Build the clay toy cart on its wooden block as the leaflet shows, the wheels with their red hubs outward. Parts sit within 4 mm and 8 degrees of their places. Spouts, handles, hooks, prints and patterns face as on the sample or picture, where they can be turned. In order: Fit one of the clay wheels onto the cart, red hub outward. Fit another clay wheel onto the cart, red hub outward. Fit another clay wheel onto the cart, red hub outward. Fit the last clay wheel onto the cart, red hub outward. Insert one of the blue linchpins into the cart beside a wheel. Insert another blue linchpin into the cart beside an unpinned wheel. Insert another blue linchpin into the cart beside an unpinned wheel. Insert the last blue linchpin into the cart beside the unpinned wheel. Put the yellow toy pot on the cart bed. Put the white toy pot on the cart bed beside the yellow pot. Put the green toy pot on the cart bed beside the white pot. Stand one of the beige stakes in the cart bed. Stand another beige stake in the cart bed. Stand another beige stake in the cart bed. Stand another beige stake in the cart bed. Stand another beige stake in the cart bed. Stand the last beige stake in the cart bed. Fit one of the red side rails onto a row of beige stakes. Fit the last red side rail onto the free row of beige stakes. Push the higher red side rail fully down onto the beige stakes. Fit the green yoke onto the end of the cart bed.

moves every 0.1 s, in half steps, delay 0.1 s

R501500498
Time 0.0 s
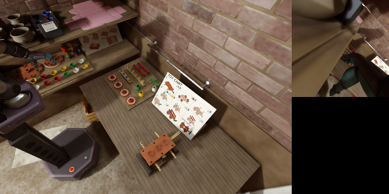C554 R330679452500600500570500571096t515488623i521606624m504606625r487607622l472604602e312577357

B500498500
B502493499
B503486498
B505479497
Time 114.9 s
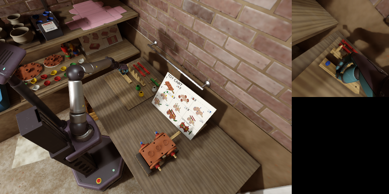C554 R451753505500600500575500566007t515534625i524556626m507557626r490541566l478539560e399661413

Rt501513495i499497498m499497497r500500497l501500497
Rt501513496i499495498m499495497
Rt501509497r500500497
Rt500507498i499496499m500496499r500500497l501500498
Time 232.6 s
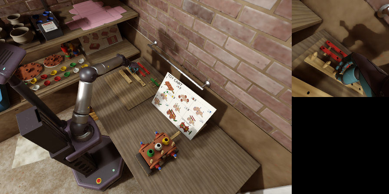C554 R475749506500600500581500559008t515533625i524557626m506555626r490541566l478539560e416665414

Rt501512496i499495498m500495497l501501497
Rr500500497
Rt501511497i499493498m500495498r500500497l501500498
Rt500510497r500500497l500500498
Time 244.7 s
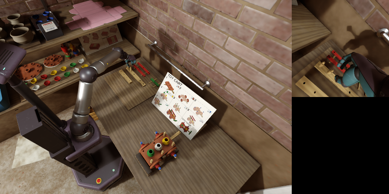C554 R468738516500600500570500572026t515526624i524568625m507567625r490540566l478539560e417666414

R498552505
R499550497
R499542497
R499528497
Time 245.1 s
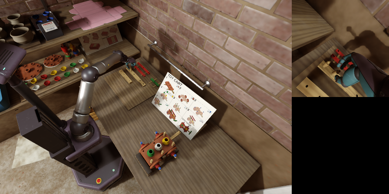C554 R467748517500600500569500572026t515526624i524568625m507567625r490540566l478539560e418668416

hold
hold
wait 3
R502498496
R502496495
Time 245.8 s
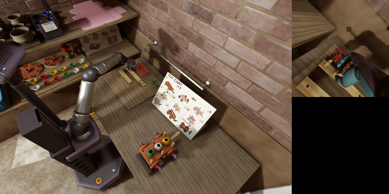C554 R467749517500600500569500572026t515526624i524568625m507567625r490540566l478539560e418669417

hold
hold
R499498497
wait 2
Rt500505500i500495500m500495500
hold
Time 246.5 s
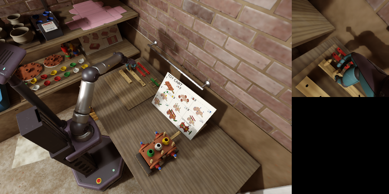C554 R468749516500600500569500572025t515527624i524567625m507567625r490540566l478539560e418668417

Ri500495500m500495500
Rt500504500i500495500m500494500
Rt500504500i500495500m500495500
Rt500504500i500494500m500494500
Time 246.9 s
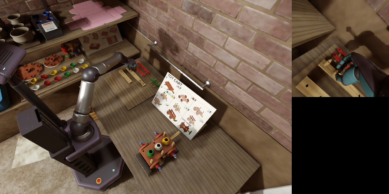C554 R468749516500600500569500572012t515533624i524560626m507559626r490540566l478539560e418668417

Rt500504500i500494500m500494500
Rt500499500i500494500m500494500
Rt500503499i499498499m500499499
Rt501508497i499498498m499498498r500501498l501501499
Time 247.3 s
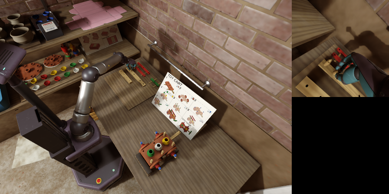C554 R468749516500600500569500572008t515532625i524555626m507554626r490540566l478539560e418668417

Rt501514496i498497498m499498498r500500497l501501497
Rm499496498
Ri498494498r500500497l501500497
Ri499492497m500495497r500500497l501500498
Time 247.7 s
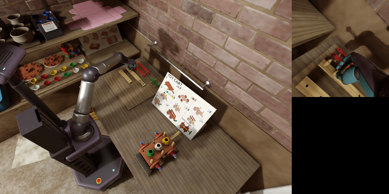C554 R468749516500600500569500572005t515536624i524558626m506556625r490540563l479540557e418668417

Rt501509497l501500498
Rr500500497l500500498
hold
Rt501510497i498494498m500496499r500501497l500500498
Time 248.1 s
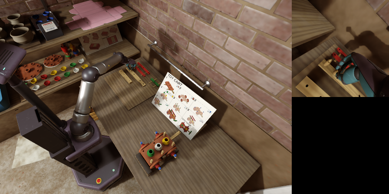C554 R468749516500600500569500572005t515536624i525557625m506555625r490540560l479540554e418668417

R499486497
R499466497r500501498l500501498
R500446489
R506434472
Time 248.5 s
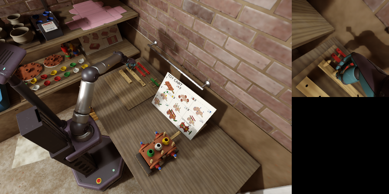C554 R468744516500600500569500572005t515536624i524557625m506555625r490541558l478540552e418667415

R515438443m500496498r500501499l500501499
R524452408
R531466382
R534474371r500501499
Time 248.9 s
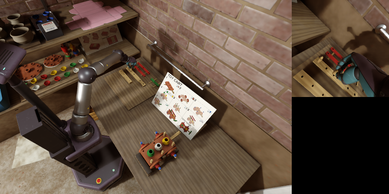C554 R471736503500600500569500572005t515536624i524557625m506555625r490542557l478541551e417659404

R535476369
R534478366500500500500
R534478366
R534476366
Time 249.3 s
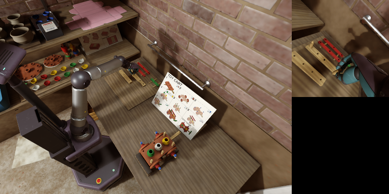C554 R477732480500600501569499572005t515536624i524557625m506555625r490542556l478541551e415650387

R535476367
R535476367501500498500
R535478367
R533478368
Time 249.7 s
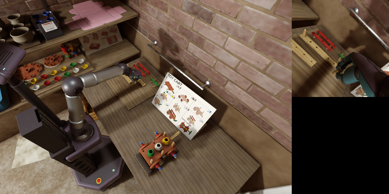C554 R483728457501600501569498572005t515536624i524557625m506555625r490542556l478541551e410646373

R535476369
R535476369
R534476366
R534478366
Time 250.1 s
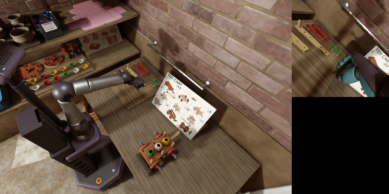C554 R490723431501600501570498572005t515536624i524557625m506555625r490542556l478541551e403644364

R533478368
R535478369
R535476369
R535476367
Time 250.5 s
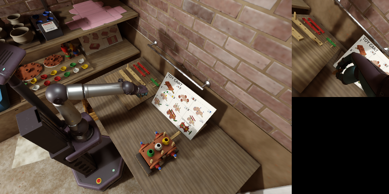C554 R495720411501600501569498572005t515536624i524557625m506555625r490542556l478541551e398643361

R535476367
R535478369501498498500
R533480368
R533478368
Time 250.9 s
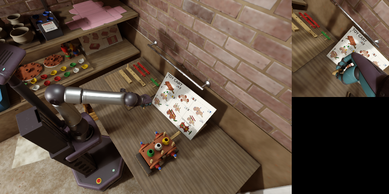C554 R502716387502600502569497572005t515536624i524557625m506555625r490542556l478541551e399643360

R533478368
R535478369
R535478369
R535478369
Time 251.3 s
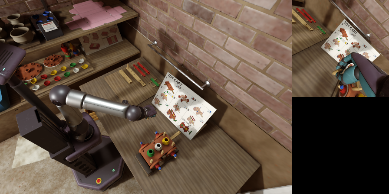C554 R508712364502600502569497573005t515536624i524557625m506555625r490542556l478541551e406644359

R533478368
R533478368
R530488380
R525508400
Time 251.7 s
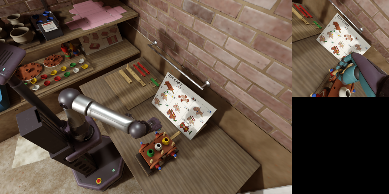C554 R514709339502600502569497573005t515536624i524557625m506555625r490542556l478541551e417647355

R518528431
R508542462
R501538487501500498500
hold
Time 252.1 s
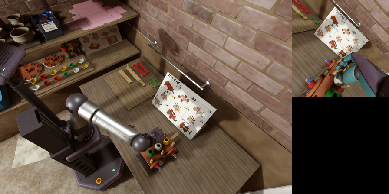C554 R516715332502600502569497573005t515536624i524557625m506555625r490542556l478541551e423649351

hold
R499500502
hold
hold
hold
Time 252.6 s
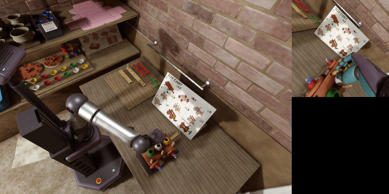C554 R516716333503600502569497573005t515536624i524557625m506555625r490542556l478541551e423649351

hold
R497500503
hold
hold
hold
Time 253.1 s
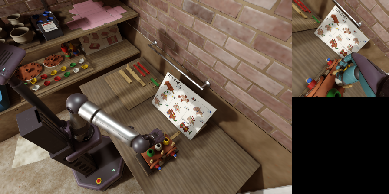C554 R516716333503600502569497573005t515536624i524557625m506555625r490542556l478541551e423649351

hold
R499512497
R497522497502500501500
R497528497
R498524499
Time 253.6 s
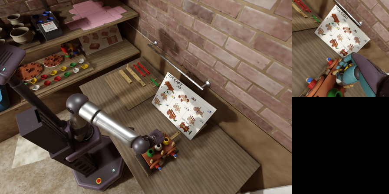C554 R516719333502600503569497573005t515536624i524557625m506555625r490542556l478541551e424649351

R498514499
R497506501
hold
hold
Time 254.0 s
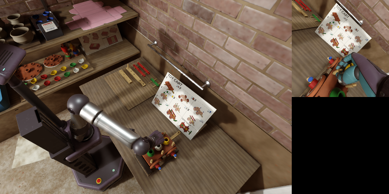C554 R516721333502600503569497573005t515536624i524557625m506555625r490542556l478541551e424649351

hold
R498506499
R498512499
R498514499
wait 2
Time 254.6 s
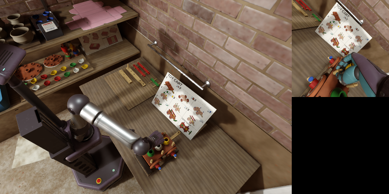C554 R516723333502600503569497573005t515536624i524557625m506555625r490542556l478541551e425649350

hold
Rt501507498i499494498m500497499
Rt500502499i500498499m500499499
Rt500499500i500501500m500501500
Rt500497500i500504500m500503500
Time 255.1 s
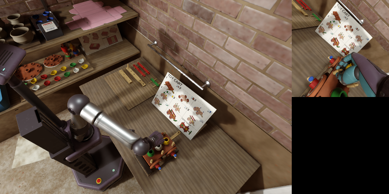C554 R516723333502600503569497573006t515535624i524557625m506555625r490542556l478541551e425649350

Rt500495500i500506500m500505500
Rt500490500i500510500m500513500r500500503l500499501
Rt500493500i499508500m500510500r500499504l501498505
Rt500496500i499504500r500498507l500499504
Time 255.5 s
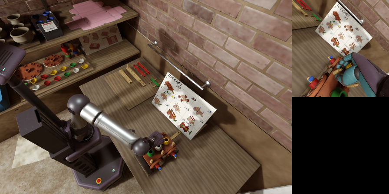C554 R516723333502600503569497573022t515528624i524565625m506564625r490542557l478541552e425649350

Rr500499504l500499503
Rr500500504l500500502
R498494499r500500502
R498478499r500500502l501500502
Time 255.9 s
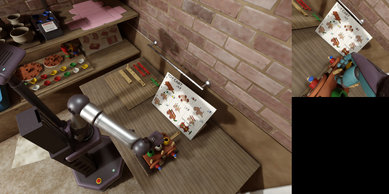C554 R516723333502600503569497573027t515526624i523567625m506568625r490541564l478540556e425649350

R498456499r500500502
R497436501r500500502l500500502
R497428507r500499501l500500502
R488442536500498500500r500499501
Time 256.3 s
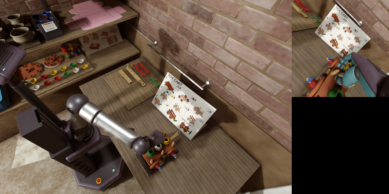C554 R516716333502600503569496573027t515526624i523567625m506568625r490541566l478539558e423649351

R478466569
R469490604500496500500
R464506620500496500500
R461514627500494500500
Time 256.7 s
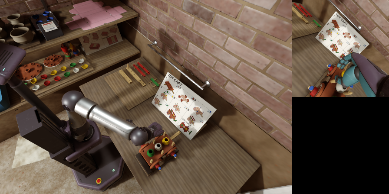C554 R512710345502600503568497574027t515526624i523567625m506568625r490540566l478539559e414646356

R460516629498494499500
R460516629
R460516629499496502500
R460516629499496502500
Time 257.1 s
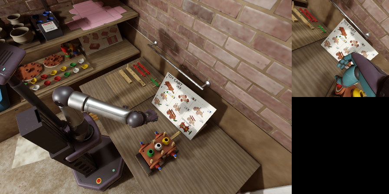C554 R506713368502600502565497576027t515526624i523567625m506568625r490540566l478539559e404644360

R461516627500494500500
R461516627500494500500
R461516627
R462518630500496500500
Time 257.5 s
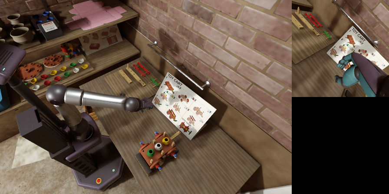C554 R498717393501600501563498578027t515526624i523567625m506568625r490540566l478539559e398643361

R462518630500494500500
R463516628
R461516627500494500500
R461516627
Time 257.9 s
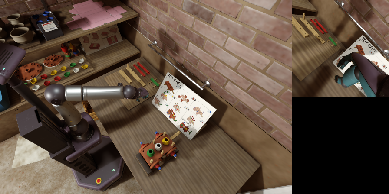C554 R493719414501600501561499579027t515526624i523567625m506568625r490540566l478539559e398643361

R461516627500496500500
R463518628500496500500
R463518628502494501500
R461516627
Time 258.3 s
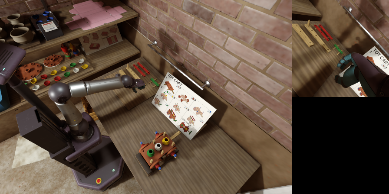C554 R486723436501600500559499581027t515526624i523567625m506568625r490540566l478539559e404644365

R461516627500496500500
R461516627501496498500
R461516627501494498500
R461516627
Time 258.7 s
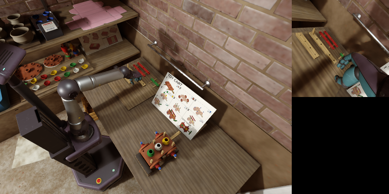C554 R479726459501600500556499583027t515526624i523567625m506568625r490540566l478539559e411646374

R461516627500494500500
R461516627
R462516625500496500500
R462516625502496501500
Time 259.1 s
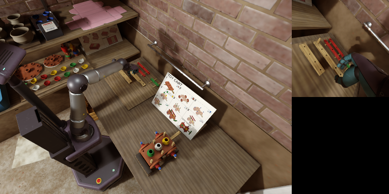C554 R473729482500600500554500584027t515526624i523567625m506568625r490540566l478539559e416651387

R463516626502494501500
R463516626
R462516625500494500500
R462516623
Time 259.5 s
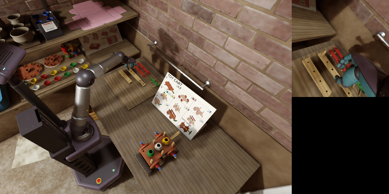C554 R466732505500600500551500586027t515526624i523567625m506568625r490540566l478539559e419659404

R465518618500496500500
R473530591501496498500
R481546557
R491554525503498499500
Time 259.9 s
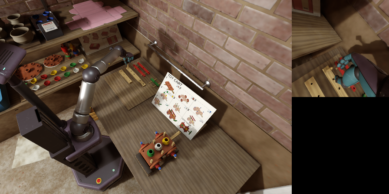C554 R461737525500600499549501587027t515526624i523567625m506568625r490540566l478539559e420670418

R497554507
R498550499
R499544497
R499528497
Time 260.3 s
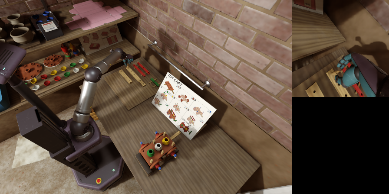C554 R460746527500600500548500588027t515526624i523567625m506568625r490540566l478539559e420673420

hold
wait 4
R500496496
hold
hold
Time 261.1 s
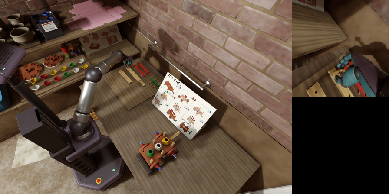C554 R460749527500600500548500588027t515526624i523567625m506568625r490540566l478539559e420673420

R502498496
hold
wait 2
Rt500504500i500495500m500495500
hold
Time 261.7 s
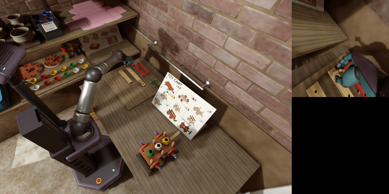C554 R460749526500600500548500588027t515526624i523567625m506568625r490540566l478539559e420673420

Rt500504500i500495500m500495500
Rt500504500i500495500m500495500
Ri500495500m500495500
Rt500503500i500495500m500495500
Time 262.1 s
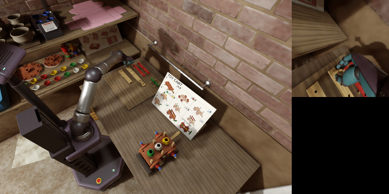C554 R460749526500600500548500588015t515531624i524561626m506561625r490540566l478539559e420673420

Rt500503500i500495500m500495500
Rt500504500i500495500m500495500
Rt500499500m500495500
Rt500501499i500498499m500499499
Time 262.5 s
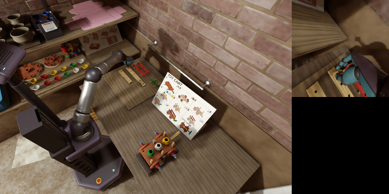C554 R460749526500600500548500588008t515533625i524556626m506556626r490540566l478539559e420673420

R499498497t501507498i499497498m500498498r500500499l500500499
Rt501513497i499496498m500498498r500500497l501500497
Rt501513496m499496498
Rt501511497i499494498m499495498r500500497
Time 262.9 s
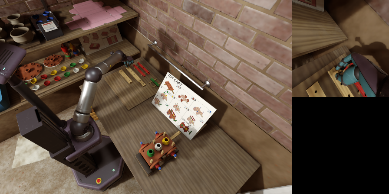C554 R460749526500600500548500588006t515534624i524556625m507555625r490540564l479539558e420673420

Rr500500497l500500498
Ri498493498l500500498
Rr500500497l500500498
Rr500500497l501501498
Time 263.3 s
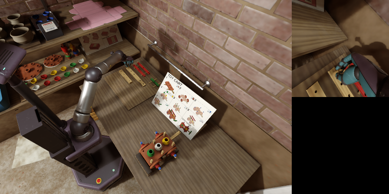C554 R460749527500600500548500588005t515535624i524556626m506554625r491540561l479540555e420673420

R499486497
R499466497r500501497l500501498
R503446488
R507434475500502500500
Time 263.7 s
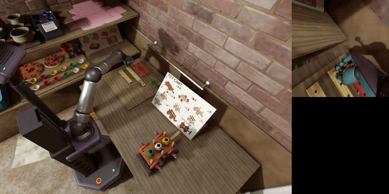C554 R460746527500600500548500588005t515535624i524556626m506554625r491540558l479541553e420672419

R516438446i499493497r499501499l500501499
R527454411500504500500
R534468384500504500500
R537476372500504500500r500501499l500500499
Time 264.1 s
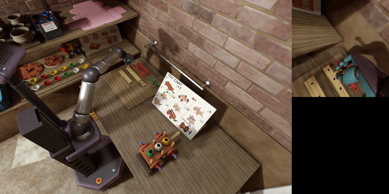C554 R463736516500600500550500587005t515535624i524555625m506554625r490541557l478542552e420662408

R536478370500504500500
R538480370500504500500
R539480369500506500500
R539480369
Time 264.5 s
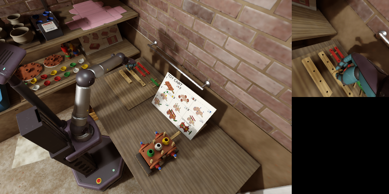C554 R470733494501600501552499585005t515535624i524555625m506554625r490542556l478542551e418653392

R539480369500504500500
R538478370500504500500
R538478370500504500500
R538480370500504500500
